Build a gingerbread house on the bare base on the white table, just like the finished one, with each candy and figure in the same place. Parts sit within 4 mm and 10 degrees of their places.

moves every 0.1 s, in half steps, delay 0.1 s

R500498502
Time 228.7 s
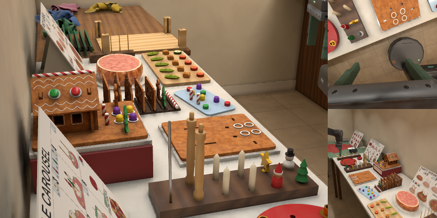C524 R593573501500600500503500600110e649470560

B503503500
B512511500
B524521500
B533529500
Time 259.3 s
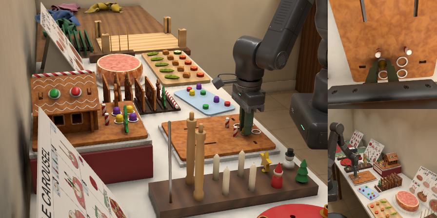C524 R557638521501600500476500597022e595495531

hold
hold
hold
R500474506
R497450518500500500504
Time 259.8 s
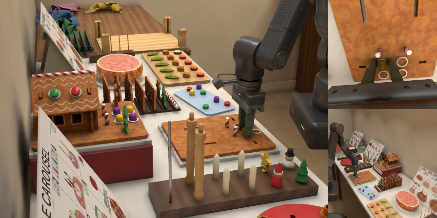C524 R557636521501600500476500597030e597494532

R492450554500506500500
R484462589500510500500
R479474607500512500500
R478484613500512502500
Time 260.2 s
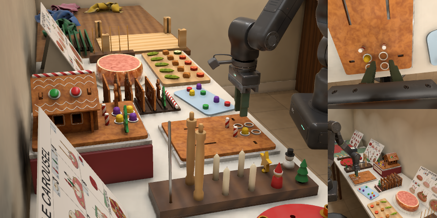C524 R554627538501600500482501598034e602489545

R478492613502512502500
R478496615502512500500
R476500615502512500500
R476502615502512500500
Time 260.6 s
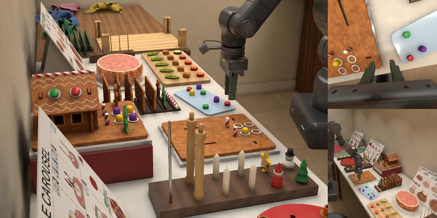C524 R549626563500600499491501600034e599489556

R478508613502512500500
R481516605502512502500
R485524579502510502500
R490526551502506500500
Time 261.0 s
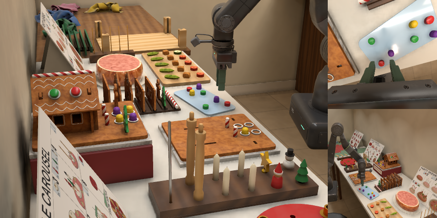C524 R546628584500600499499501600034e593491564

R496518524
R500506506
hold
hold
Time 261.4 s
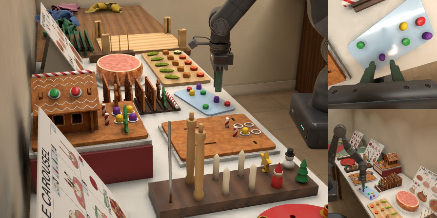C524 R545631588500600500500500600034e588494567

hold
hold
hold
R502498498
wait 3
R498524500
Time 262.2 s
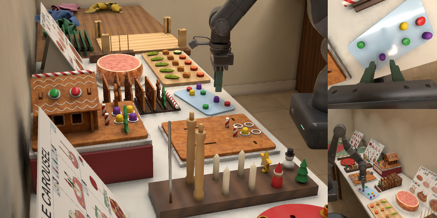C524 R545631588500600500500500600034e588494567

R496546500500502500500
R498548500
R500534500
R502518500
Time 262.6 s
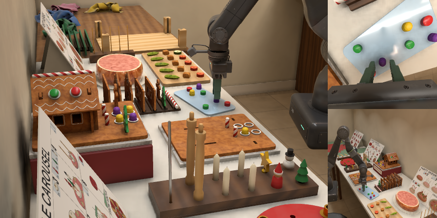C524 R544639588500600500501500600034e581498568

hold
hold
hold
R502498500500500500481
hold
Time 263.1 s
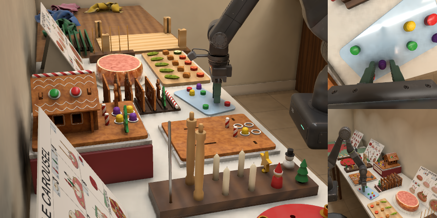C524 R544641588500600500501500600034e578499568

hold
hold
hold
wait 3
R505482486
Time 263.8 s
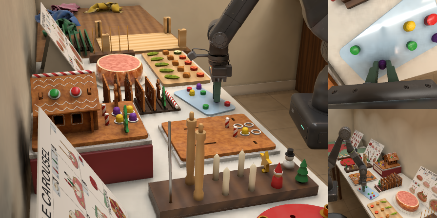C524 R544641588500600500501500600018e579499568

R510464471500496500500
R522458441500492500500
R530464416500490500500
R537472400500488500500
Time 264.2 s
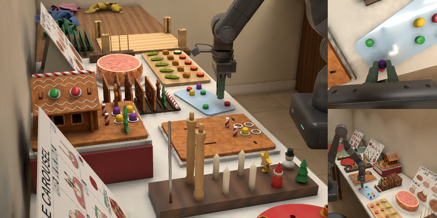C524 R548633576500600500496500600018e589493561

R537480396500488500500
R537484394500488500500
R537488394498488500500
R537492394498488500500
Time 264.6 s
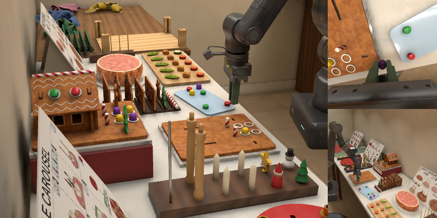C524 R556630552500600501487499599018e599490550

R537496394498488500500
R537502396498488498500
R535508402498488498500
R527518426498490500500
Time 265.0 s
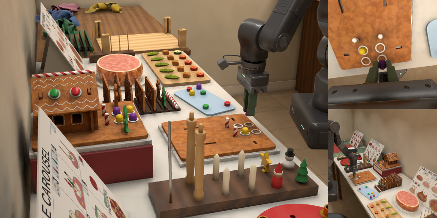C524 R562630532500600501479499598018e604489542

R517522453498494500500
R507514478
R502504494
hold
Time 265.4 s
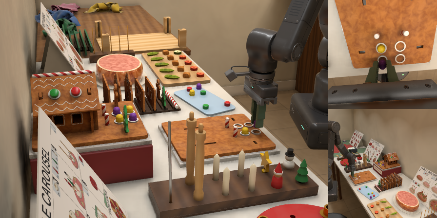C524 R565633523500600501476499597018e604491535

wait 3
R500500502
hold
R500500502
hold
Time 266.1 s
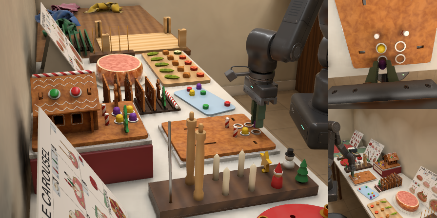C524 R565633523500600500475500597018e603491535

hold
R502510502
R502522502
R500522502
R500514502
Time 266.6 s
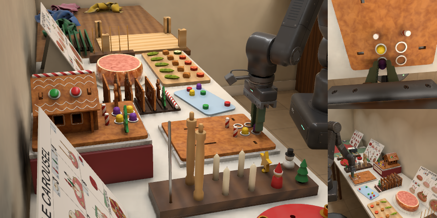C524 R565637523500600500476500597018e601493533

hold
R502502500
hold
hold
R500500500500500500512
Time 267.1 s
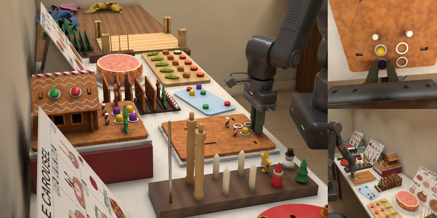C524 R565638523500600500476500597018e599494531

hold
hold
hold
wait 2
R499474510
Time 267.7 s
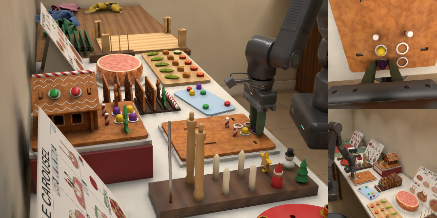C524 R565638523500600501476500597030e599494531

R492450524500500500504
R480452559
R468468592
R460480610
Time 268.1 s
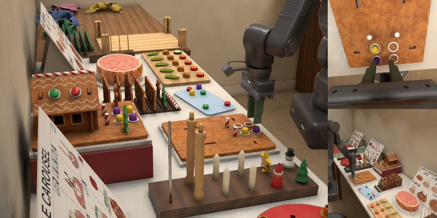C524 R563630530500600500475500597030e604490540

R458486615
R460490618
R458492615
R458494615
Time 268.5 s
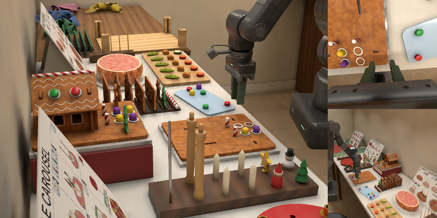C524 R553626558501600500476501597034e600489555

R458496615
R460500616502498500500
R458502615
R458504615
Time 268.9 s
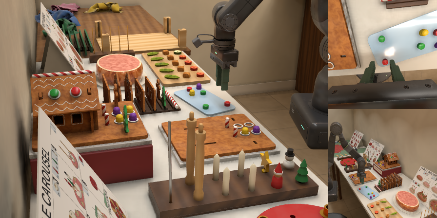C524 R545626583501600499475501597034e593492566

R458506615
R460510614
R463516608
R470522584
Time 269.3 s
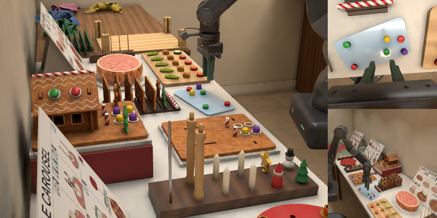C524 R537627606501600499475501597034e586496576

R480524555
R490514525
R497504508500500502500
R502500500
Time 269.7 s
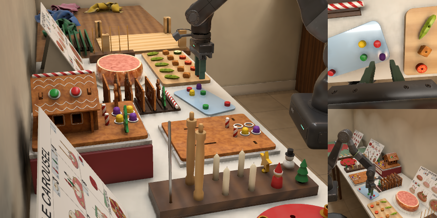C524 R532631619501600500475500597034e579501584

hold
hold
hold
R502498496
hold
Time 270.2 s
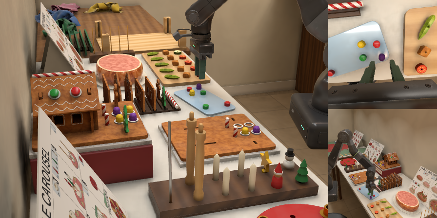C524 R532632619500600499475501597034e579501584

hold
R502498498
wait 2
R500522498
R498544498502500500500
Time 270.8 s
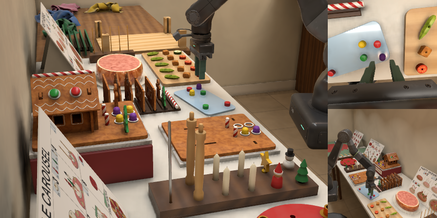C524 R532632619500600500475500597034e578502584

R498546498
R500534498
R502516500
R504504500
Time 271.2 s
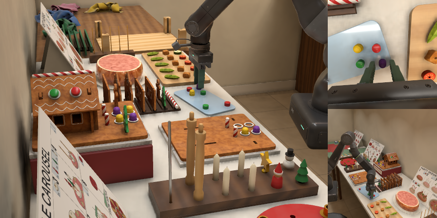C524 R532641619500600500475500597034e573506585

hold
hold
R500498498500500500482
hold
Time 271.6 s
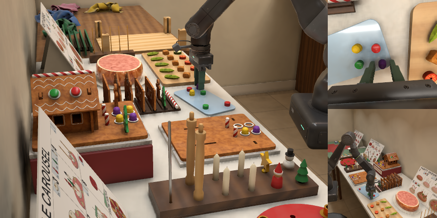C524 R532641619500600500475500597034e572506586

hold
hold
hold
hold
R507480484
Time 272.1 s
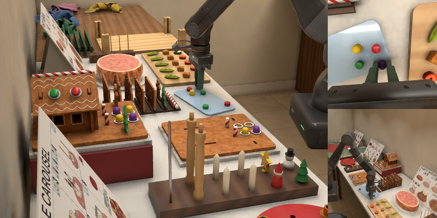C524 R532641619500600500475500597019e572506586

R513462463
R521460429
R527468402
R532476388
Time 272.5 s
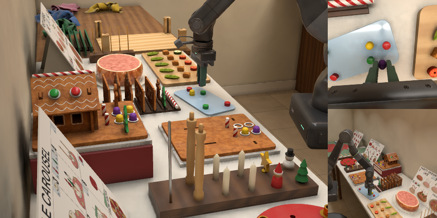C524 R535635607500600500475500597019e580499576

R534480386
R534484386
R534488384
R534490384
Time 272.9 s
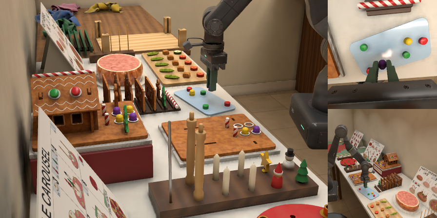C524 R541630582500600501475499597019e589493562

R534492384
R534496382
R534500384
R532504386
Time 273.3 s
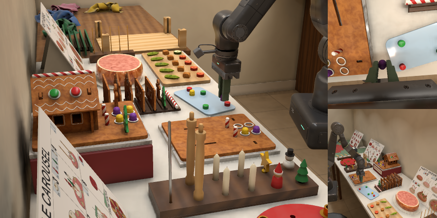C524 R547629559500600501475499597019e594491553

R529508392
R524516415
R518522443
R508516472
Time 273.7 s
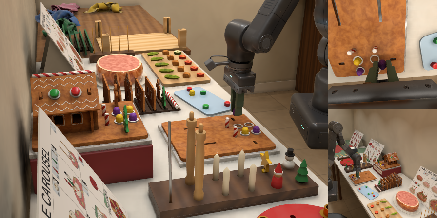C524 R554632535500600501475499597019e597492539

hold
hold
hold
hold
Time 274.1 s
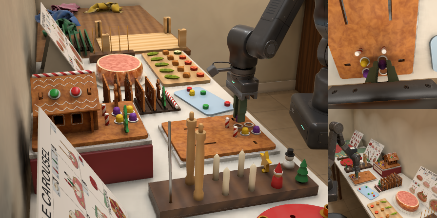C524 R554633533500600501475499597019e596493539

hold
hold
R500500502
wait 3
R502510502
R502520502
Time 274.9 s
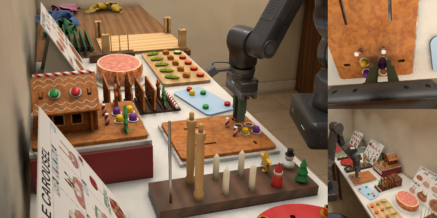C524 R554634533500600500475500597019e595493538

R502520500
R502514500
R502508502
hold
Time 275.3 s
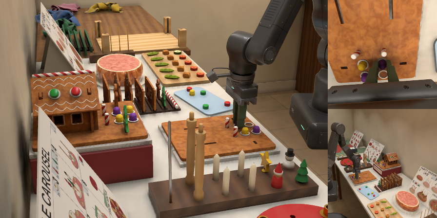C524 R554638533500600500475500597019e592495537

hold
hold
R500500500500500500511
hold
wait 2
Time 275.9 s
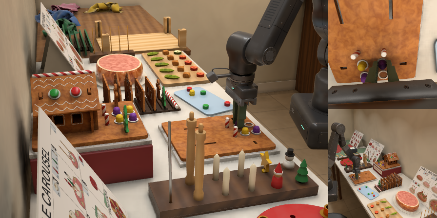C524 R554638533500600500475500597030e592495536

hold
R502498502
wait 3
R500476504500502500500
R495452514500506500504
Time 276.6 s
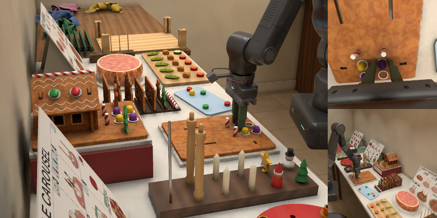C524 R554637533500600501475500597030e594494538

R483452545500514500500
R469466576500524500500
R460476593500530500500
R459484599500532500500
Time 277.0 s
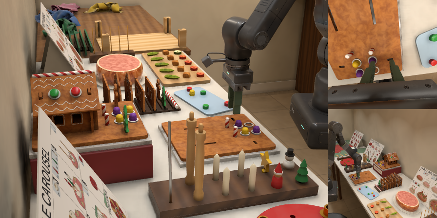C524 R549628545500600500488500599034e597491548

R457490601500532500500
R457492603502532500500
R457496603502532500500
R457500601502534500500
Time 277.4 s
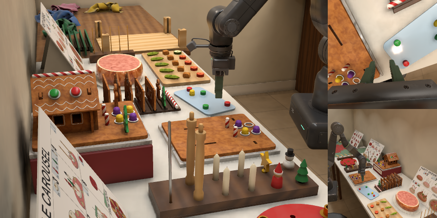C524 R541626565501600499510501599034e593491556

R457502601502534500500
R457504601502532500500
R459510599502532500500
R462516594502530502500
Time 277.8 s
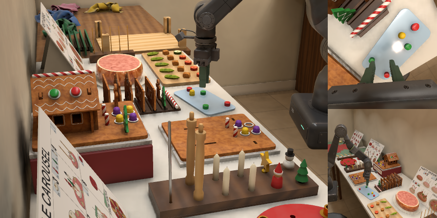C524 R532626587501600499535500594034e585495566

R471522570502522502500
R483524543502514500500
R493516520
hold
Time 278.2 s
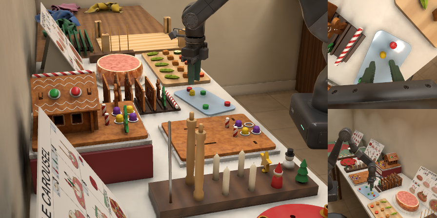C524 R526631603501600500550500586034e577501575

hold
hold
hold
hold
hold
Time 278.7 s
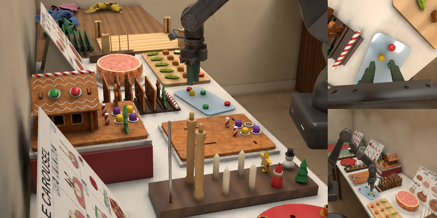C524 R525631604501600500551500586034e576501575

R502498498
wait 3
R500522498
R498546498498500502500
R498546500
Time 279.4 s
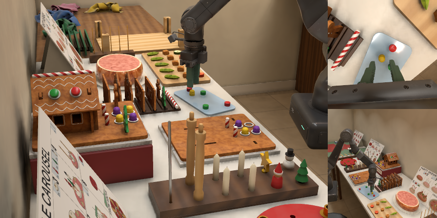C524 R525637603500600500551500586034e573504576

R500534500
R502516498
R502504498
hold
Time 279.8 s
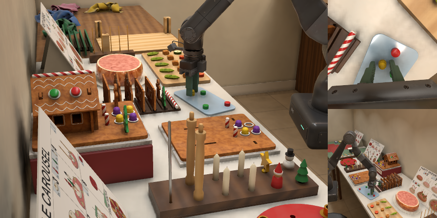C524 R525641603500600499551501586034e570506577

hold
R502498500502500500482
hold
hold
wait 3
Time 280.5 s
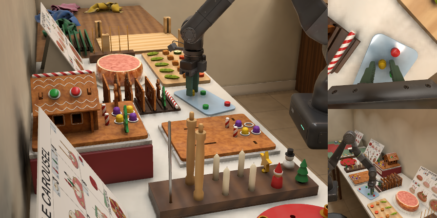C524 R525641604500600500551500586034e570506577

hold
hold
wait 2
R507482488500498500500
R516464475500492500500
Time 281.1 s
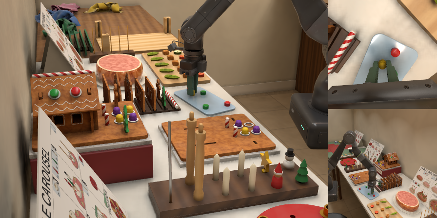C524 R525641604500600500551500586018e570506577

R532462448500482500500
R545468425500476500500
R550474411500472500500
R554480407498470500500
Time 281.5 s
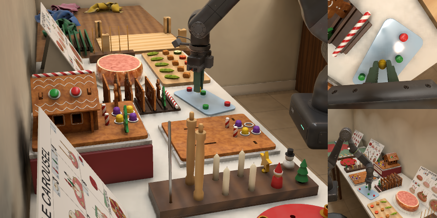C524 R532633590500600500538500593018e581497567

R555484405498468500500
R557486406500468500500
R557488406500468500500
R555492405498470500500
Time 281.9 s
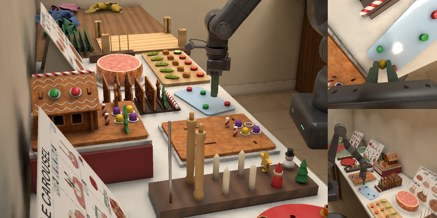C524 R544630569499600500514500599018e592492556

R555496405498470498500
R555500405498468498500
R554504407498468500500
R552508415498472500500
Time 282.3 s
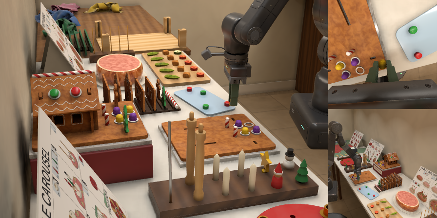C524 R555630548500600500490500599018e601490547

R538516436498478500500
R523522459498486498500
R509514479
R502504494
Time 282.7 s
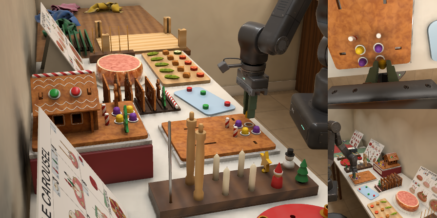C524 R562633536500600500476500597018e601490541

hold
hold
hold
hold
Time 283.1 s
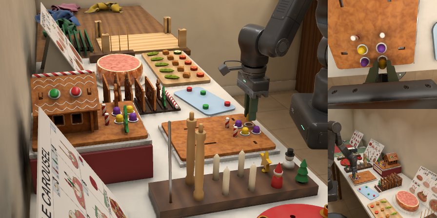C524 R562633535501600500476501597018e601491540

hold
R500500502
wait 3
R502510500
R502522502
R502522502
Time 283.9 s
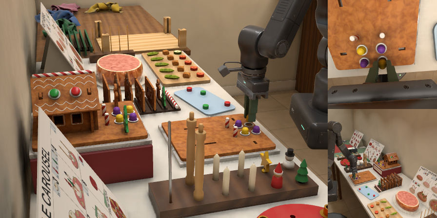C524 R562636535501600500476501597018e598492539

R500514502
R502506500
R502502500
hold
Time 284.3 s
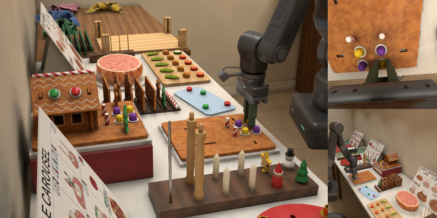C524 R562638535501600500476501597018e596493537

hold
R500500502500500500512
hold
hold
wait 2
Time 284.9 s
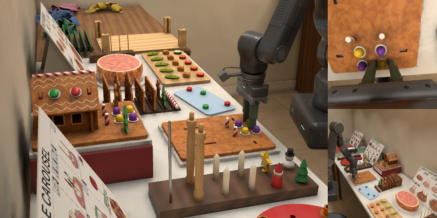C524 R562638535501600500476501597030e596493537

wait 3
R498474502500502502500
R489450507500506502490
R464444526500522500500
R435448542500540498500
